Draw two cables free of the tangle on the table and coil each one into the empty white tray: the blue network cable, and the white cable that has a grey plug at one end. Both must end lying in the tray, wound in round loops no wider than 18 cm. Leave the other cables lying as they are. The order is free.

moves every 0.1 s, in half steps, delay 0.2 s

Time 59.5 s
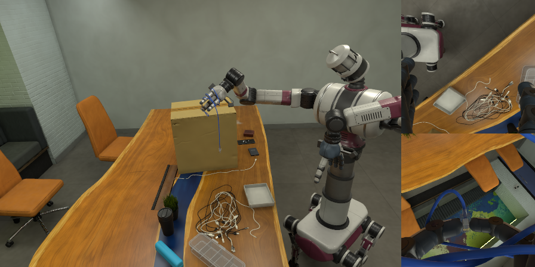C527 R495626555428554457512449415006t500485629i523597634m500509631r477596635e561641637 L619673479500600500423500437126t500576645i523426647m500426647r477426647e693592461

R564606539493486472500e542510596
R566608539493486472500
R568608539493486472500
R568606541493486474500
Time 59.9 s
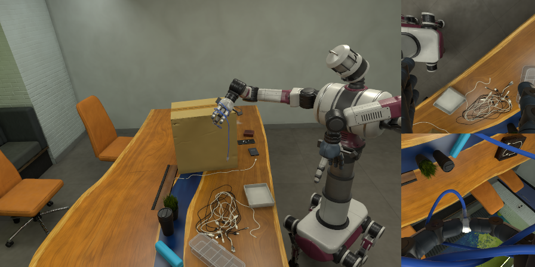C527 R507647562441564450509444418006t500485629i523597634m500509631r477596635e569645657 L619673480500600500423500437126t500576645i523426647m500426647r477426647e693592461

R568606539491484474500
R568606537491478474500
R566608537493472476500
R566608535493470478500
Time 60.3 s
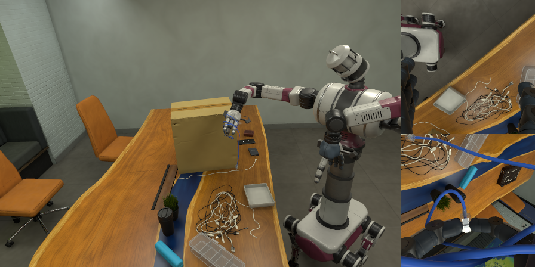C527 R524673571462570440506437422006t500485629i523597634m500509631r477596635e580645674 L619673480500600500423500437126t500576645i523426647m500426647r477426647e693592461

R566608535493468478500
R566608535493468478500
R563604533493470480500
R551586524493476484500
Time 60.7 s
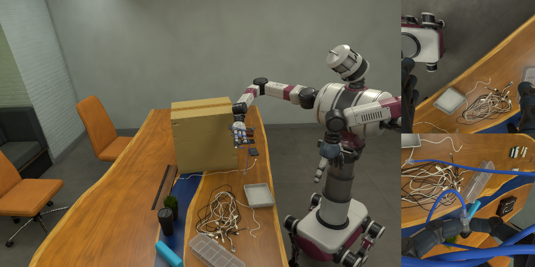C527 R539696578489571431513432428006t500485629i523597634m500509631r477596635e589642683 L619673480500600500423500437126t500576645i523426647m500426647r477426647e693592461

R537562518495482488500
R520532509498490494500
R508510502
hold
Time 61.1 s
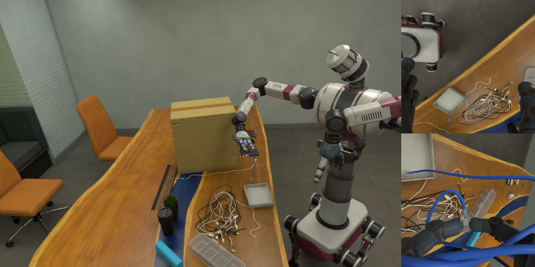C527 R549713583507568427516427434006t500485629i523597634m500509631r477596635e590643684 L619673480500600500423500437126t500576645i523426647m500426647r477426647e693592461

hold
hold
hold
hold
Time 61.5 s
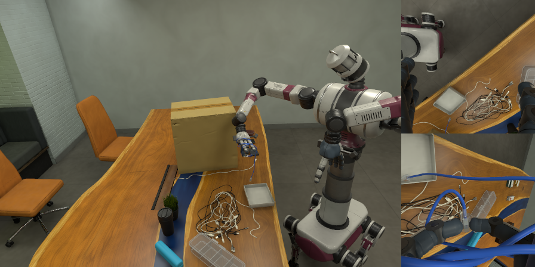C527 R550713583508568427516427434006t500485629i523597634m500509631r477596635e590643684 L619673480500600500423500437126t500576645i523426647m500426647r477426647e693592461

hold
hold
hold
hold
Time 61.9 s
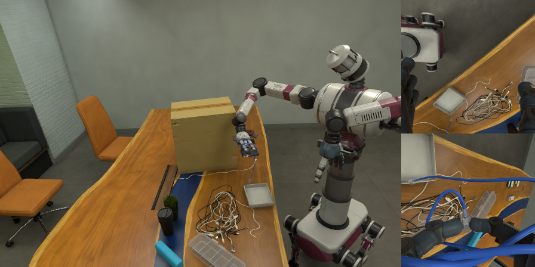C527 R550713583508568427516427434006t500485629i523597634m500509631r477596635e590643684 L619673480500600500423500437126t500576645i523426647m500426647r477426647e693592461

hold
hold
hold
hold
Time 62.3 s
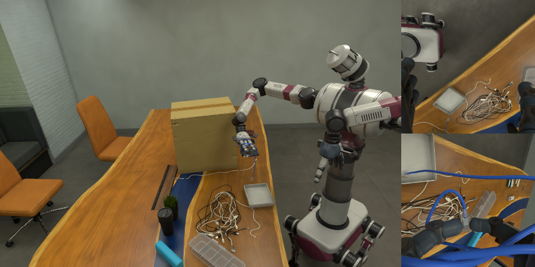C527 R550713583508568427516427434006t500485629i523597634m500509631r477596635e590643684 L619673480500600500423500437126t500576645i523426647m500426647r477426647e693592461

hold
hold
hold
hold
